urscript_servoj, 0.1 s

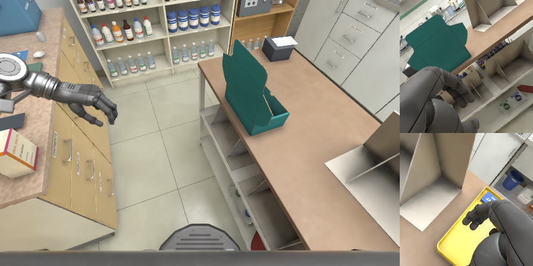R joints -43 9 105 101 70 -86 -22, -108 -631 947, 17 11 -98, 56 -83 0, 67, tips 15 6 124, 23 88 126, 6 88 125, -10 40 66, -21 39 59. L joints 39 61 -32 92 116 -81 -60, 406 279 1020, -9 -27 -96, -18 95 -26, 23, tips 15 -28 124, 24 -66 125, 7 -66 125, -10 -40 66, -21 -40 59. Torso joints 372. Base. Head 0 55. Camera 60 1 1453, 57 0 -82, 0 -100 0
servoj([-0.7445, 0.1580, 1.8264, 1.7689, 1.2269, -1.5038, -0.3840]) # right
rq_move(76) # right
set_thumb([0.015, 0.006, 0.124]) # right
set_index([0.023, 0.088, 0.126]) # right
set_middle([0.006, 0.088, 0.125]) # right
set_ring([-0.010, 0.040, 0.066]) # right
set_little([-0.021, 0.039, 0.059]) # right
servoj([0.6828, 1.0573, -0.5662, 1.5979, 2.0328, -1.4183, -1.0447]) # left
rq_move(193) # left
set_thumb([0.015, -0.028, 0.124]) # left
set_index([0.024, -0.066, 0.125]) # left
set_middle([0.007, -0.066, 0.125]) # left
set_ring([-0.010, -0.040, 0.066]) # left
set_little([-0.021, -0.040, 0.059]) # left
set_torso([0.372])
set_base([0.000, 0.000, 0.0000])
set_head([0.0001, 0.9602])

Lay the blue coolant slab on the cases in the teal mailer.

servoj([-0.7547, 0.3292, 1.7918, 1.5810, 1.1483, -1.4362, -0.3267]) # right
rq_move(73) # right
set_thumb([0.015, 0.005, 0.124]) # right
set_middle([0.006, 0.089, 0.125]) # right
servoj([0.6836, 1.0565, -0.5668, 1.5972, 2.0319, -1.4187, -1.0445]) # left
rq_move(194) # left
set_index([0.024, -0.065, 0.125]) # left
set_ring([-0.010, -0.041, 0.066]) # left
